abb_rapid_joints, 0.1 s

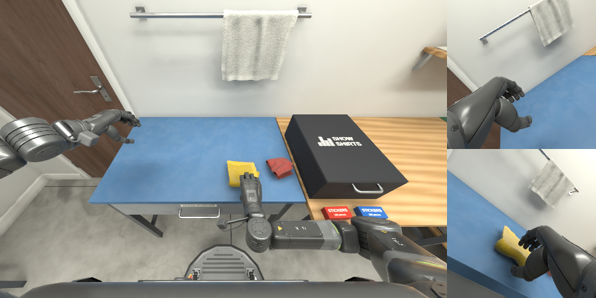R joints 32 36 -90 124 -41 -89 91, 368 -81 201, 57 0 -82, 82 1 57, 47, tips 15 16 125, 21 77 125, 4 78 125, -13 78 122, -28 80 109. L joints 76 89 -77 125 56 -31 47, 458 312 424, 38 -24 -89, -89 15 -42, 46, tips 15 -16 125, 21 -77 126, 4 -78 126, -12 -78 122, -28 -80 110. Torso joints 341. Base. Head 0 48. Camera 75 2 772, 66 0 -75, 0 -100 0
T_ROB_R: MoveAbsJ [31.7,36.0,-90.1,124.1,-41.2,-88.5,91.1], vmax, fine, tool0;
T_ROB_R: g_MoveTo 47.0;
T_ROB_R: Set_thumb [15.2,15.6,124.6];
T_ROB_R: Set_index [21.0,77.4,125.5];
T_ROB_R: Set_middle [4.2,77.7,125.5];
T_ROB_R: Set_ring [-12.5,77.8,121.7];
T_ROB_R: Set_little [-27.8,80.2,108.8];
T_ROB_L: MoveAbsJ [75.6,89.1,-77.1,125.5,56.3,-30.8,47.1], vmax, fine, tool0;
T_ROB_L: g_MoveTo 46.2;
T_ROB_L: Set_thumb [15.0,-16.4,124.6];
T_ROB_L: Set_index [20.8,-77.4,125.6];
T_ROB_L: Set_middle [3.7,-77.7,125.7];
T_ROB_L: Set_ring [-12.4,-78.0,121.9];
T_ROB_L: Set_little [-27.6,-80.3,109.6];
Set_torso [341.0];
Set_base [0.0,0.0,0.0];
Set_head [-0.1,48.0];

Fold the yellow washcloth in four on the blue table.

T_ROB_R: MoveAbsJ [32.3,37.2,-90.3,128.1,-40.1,-89.9,90.2], vmax, fine, tool0;
T_ROB_R: g_MoveTo 47.7;
T_ROB_R: Set_thumb [15.3,14.8,124.6];
T_ROB_R: Set_index [21.0,77.2,125.5];
T_ROB_R: Set_middle [4.2,78.0,125.4];
T_ROB_R: Set_ring [-12.5,78.2,121.7];
T_ROB_R: Set_little [-27.8,80.5,108.8];
T_ROB_L: g_MoveTo 46.3;
T_ROB_L: Set_thumb [15.1,-16.1,124.6];
T_ROB_L: Set_index [20.8,-77.5,125.6];
T_ROB_L: Set_ring [-12.3,-78.2,121.9];
T_ROB_L: Set_little [-27.7,-80.4,109.5];
Set_base [0.0,-0.1,0.0];
